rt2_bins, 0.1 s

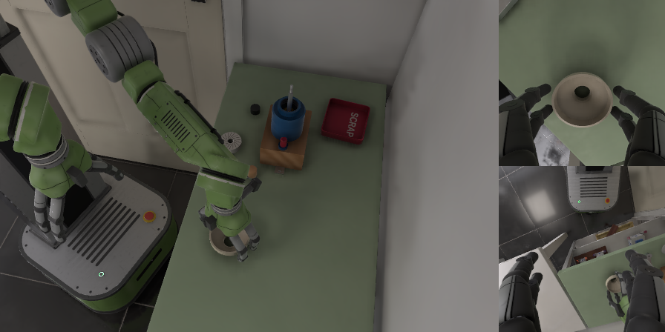R 374 -109 236, 0 0 -100, 0 100 0, 126, tips 18 -74 147, 18 74 147, -18 74 147, -18 -74 147. L 581 41 44, 0 0 -100, 97 -24 0, 93, tips 18 55 147, 18 -55 147, -18 -55 147, -18 54 147. Base. Camera 824 -256 918, -29 45 -84, 85 53 0

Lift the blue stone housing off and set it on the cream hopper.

0 128 128 128 128 128 128 0 128 128 128 128 128 128 128 128 128 128 128 128 128 128 131 128 128 128 64 128 128 128 128 128 128 128 128 128 128 128 128 128 128 128
